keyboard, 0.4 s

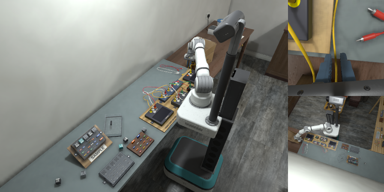R 426 1235 1781, -3 100 -7, -88 1 47, 15. Base. Camera 1279, -3 68 73, 100 4 0

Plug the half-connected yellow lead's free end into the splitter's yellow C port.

> f12 x1
